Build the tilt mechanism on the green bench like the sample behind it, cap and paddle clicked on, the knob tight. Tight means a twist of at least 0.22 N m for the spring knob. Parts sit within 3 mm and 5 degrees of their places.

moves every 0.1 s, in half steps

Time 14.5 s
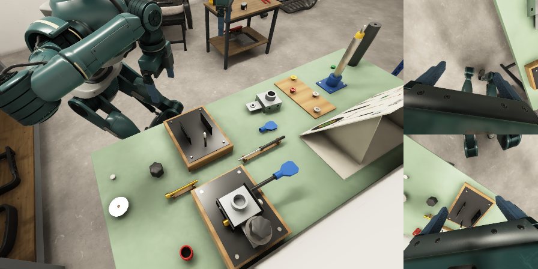C553 R466607375499600500531500595110e414563321 L520604462500600500470500405110e490559529

hold
B501500497
B504501489
B508502477
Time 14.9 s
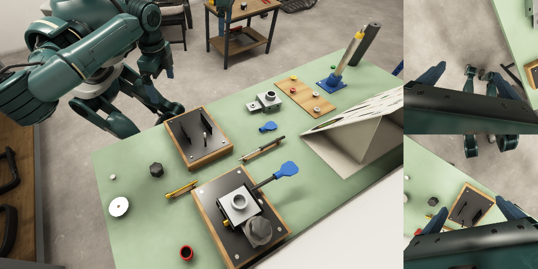C553 R465607373500600500533500594110e414563321 L521604459500600500468500405110e492559528

B513503464
B517503453
B521504443
B523504436
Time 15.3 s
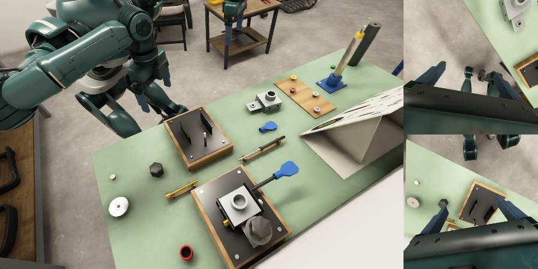C553 R461607363500600500546500589110e404563318 L529604440500600500455500411110e507559514

B526505427
B527505423
B529505420
B529504419
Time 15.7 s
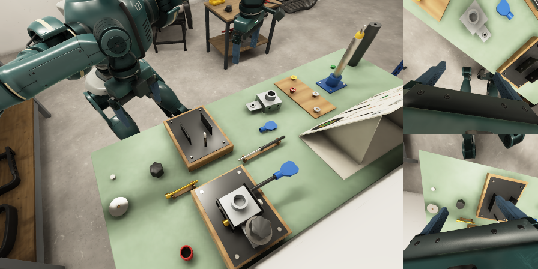C553 R451607348500600500565500576110e386563317 L535604408500600500436500423110e530559486

B529504418
B528505421
B527505425
B525505430
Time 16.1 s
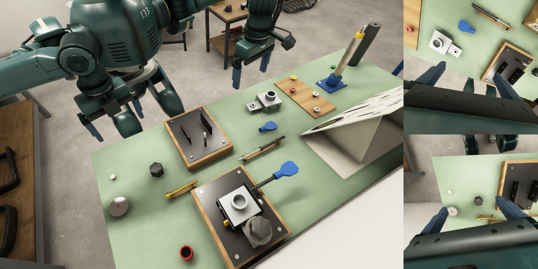C553 R439607335500600500580500560110e368563320 L533604375500600500421500439110e546559451

B522504438
B519503447
B515503458
B511502469
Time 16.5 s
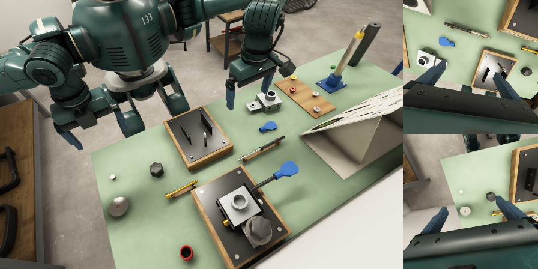C553 R429607328500600501588500548110e356563324 L528604354500600501413501451110e553559426

B506502481
hold
hold
hold
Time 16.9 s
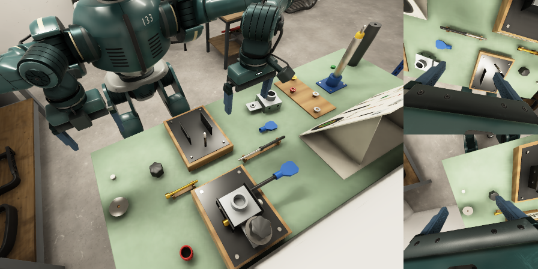C553 R428607328500600500589500546110e353563325 L528604352500600500412501453110e554559420

hold
R502500499500502500500 L501502502
R505504497502516499500 L510506513500506500500
R510508494502536496500 L521514527500512500460
R521514488505566493500 L540526553500522500460
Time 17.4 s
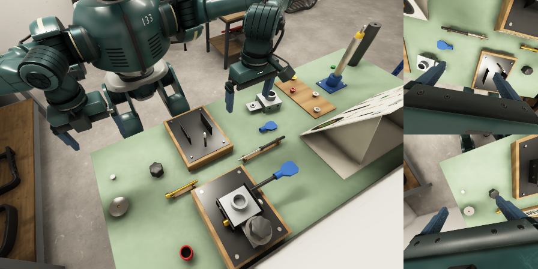C553 R429608327501600501594499535110e354563325 L529605354501600500410501457106e555560424

R528518481508592490460 L556536576500530500460
R534522478514610492460e507502496 L567540591501536502461
R535524477517618493460e505500497 L569542594501540502500
R537522476519618493460e507502496 L569544594500540500500
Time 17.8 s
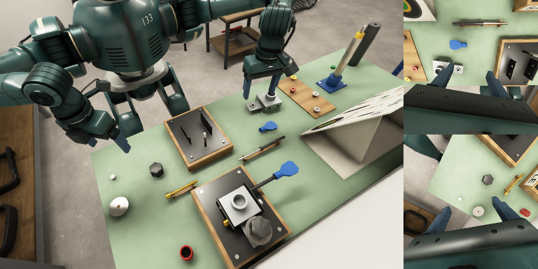C553 R435612323509599506593494463090e355564324 L542613371500600500402500480070e561568443

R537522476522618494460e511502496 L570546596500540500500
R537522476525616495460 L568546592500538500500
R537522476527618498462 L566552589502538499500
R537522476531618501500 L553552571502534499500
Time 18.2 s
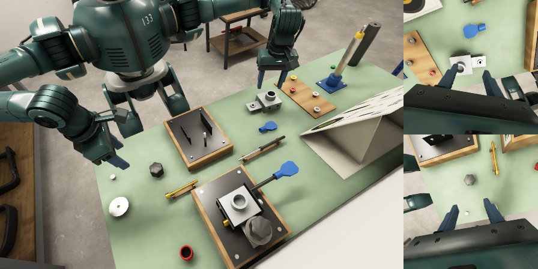C553 R443617318519598511533504406054e358565323 L556623391500600500400500508058e560577465

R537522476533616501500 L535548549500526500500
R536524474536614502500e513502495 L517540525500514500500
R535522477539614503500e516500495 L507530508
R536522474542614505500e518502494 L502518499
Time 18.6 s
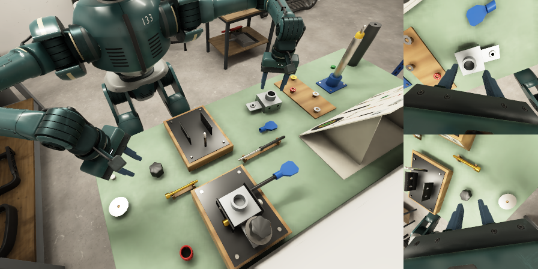C553 R450621313528595516454528415034e361566322 L561632398500600500402500520058e558580472

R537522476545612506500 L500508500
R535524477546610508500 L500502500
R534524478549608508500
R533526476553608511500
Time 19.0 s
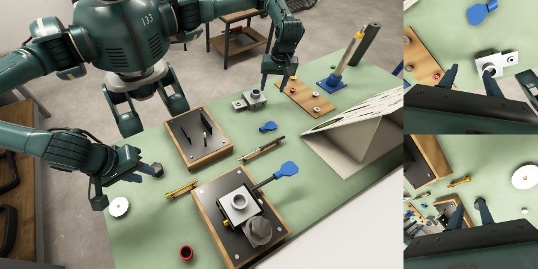C553 R458627308538590520410541485034e366568320 L561633398500600500402500520058e558580472

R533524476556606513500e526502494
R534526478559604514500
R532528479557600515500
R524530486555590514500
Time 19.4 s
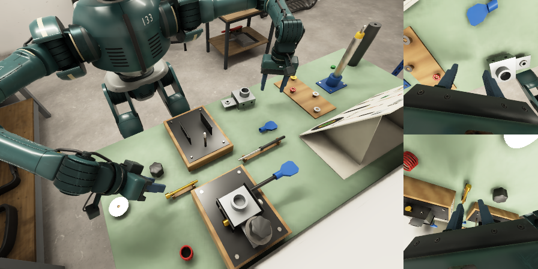C553 R464632303546585525426522564034e371569319 L561633398500600500402500520058e558580472

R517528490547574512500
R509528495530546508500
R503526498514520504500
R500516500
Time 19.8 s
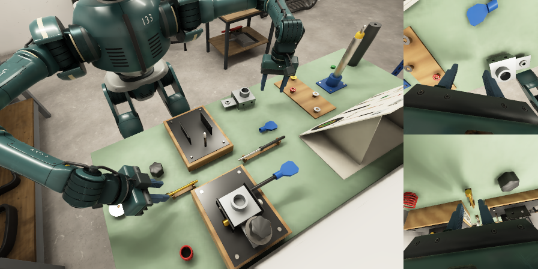C553 R467638302551582526454500589034e373572318 L561633398500600500402500520058e558580472

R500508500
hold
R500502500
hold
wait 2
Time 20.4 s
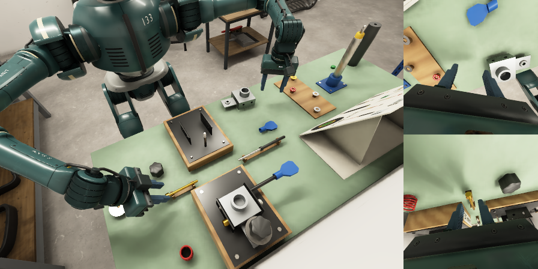C553 R467639302551582526454500589034e374572318 L561633398500600500402500520058e558580472

R499518498 L488498503
R499536498 L470492508
R499542498 L445482513500502500500
R499534498500502500500 L425474518
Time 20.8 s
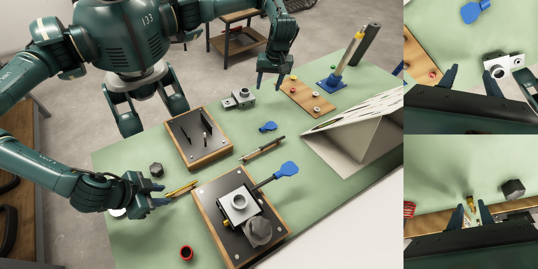C553 R466645302551582527454500589034e374575318 L555631399500600500402500520058e558580474

R499522498 L414476523
R500516500500500500474 L415484522502500499500
R500510500 L438500517
R500506500 L466516509
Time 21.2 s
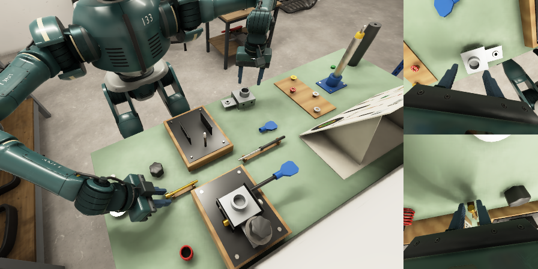C553 R466649301551582526454500589023e375577317 L539628403501600501402501520058e557580475

L488524503
R500502500 L496524500
L500518500
hold
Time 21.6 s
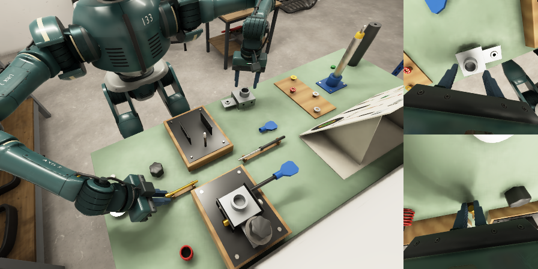C553 R466649301551582526454500589015e375577317 L537632403501600501402501520058e557581475

hold
hold
hold
L502520499
L502538499498500501500
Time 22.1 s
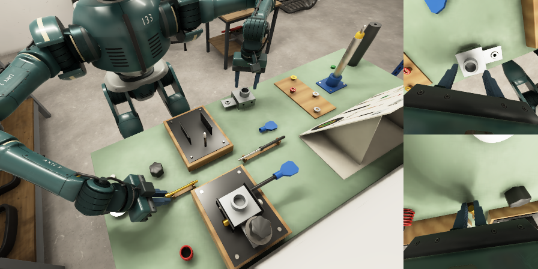C553 R466649301551582526454500589015e375577317 L537634403501600501402500520058e557581475

L501542502
L501532502
L500522500
L502516499500500500471
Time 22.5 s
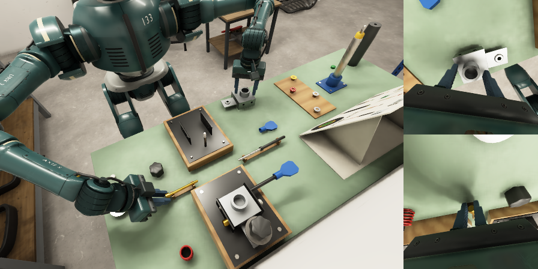C553 R466649301551582526454500589015e375577317 L538641404500600500402500520058e557582476

L500510500
L500506500
hold
hold
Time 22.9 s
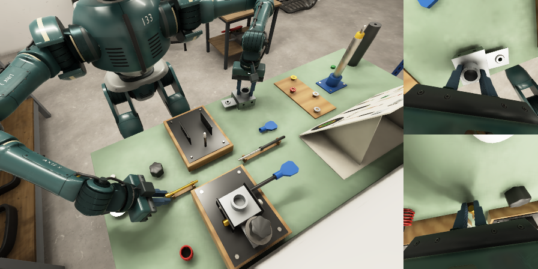C553 R466649301551582526454500589015e375577317 L538642404500600500402500521039e557582476

L500484500
L498464497500496500500
L482444481499476498500
L459432461500450500500e516474444
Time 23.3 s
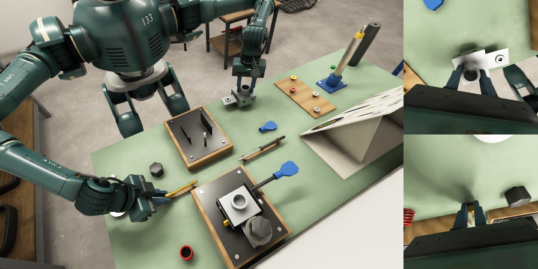C553 R466649301551582526454500589015e375577317 L536636402500600500401500514039e558581474

L435430441500428500500e523458405
L421436428500416500500e519448382
L409442419500410500500e510442367
L408448417500406500500e495444361
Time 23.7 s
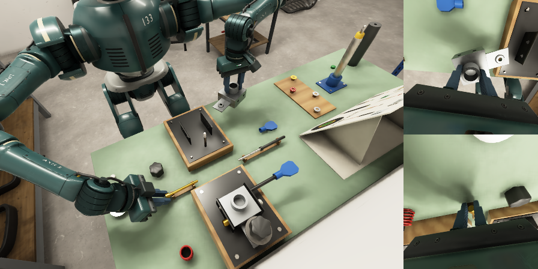C553 R466649301551582526454500589015e375578317 L521623388501600500409501459039e561571451

L407452416498406501500e479442364
L406454414498406501500e463440369
L406458414498408501500e448442375
L407466416498410501500e440448385
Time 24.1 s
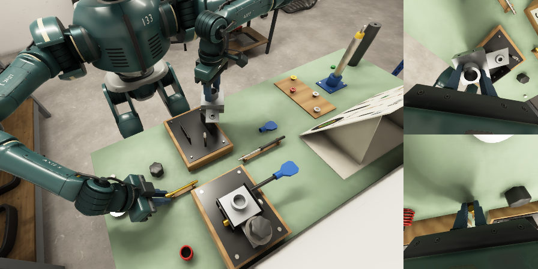C553 R466649301551582526454500589015e375578317 L502614371501600500453501412039e555559423

L421482428498424501500e444462408
L444498447498444501500e455478436
L471510471498468501500
L490512487498484501500
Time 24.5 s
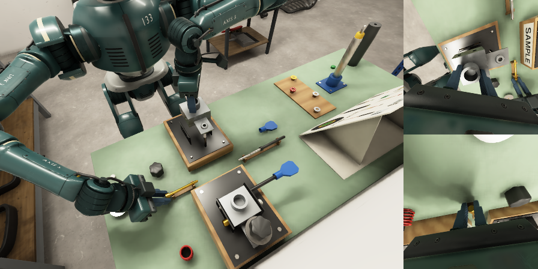C553 R466649301551582526454500589015e375577317 L489613359501600500493500400039e545554408

L501510497
L502506499
L500502500
hold
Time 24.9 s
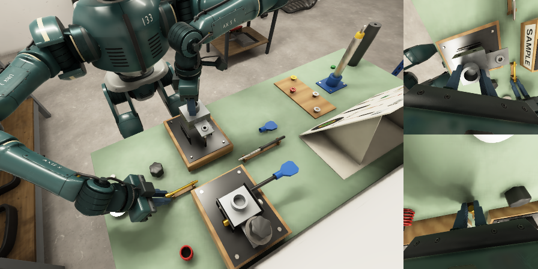C553 R466649301551582526454500589015e375577317 L489615359500600500495500400039e545554408

hold
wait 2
L499502498
L500508496
L500514496
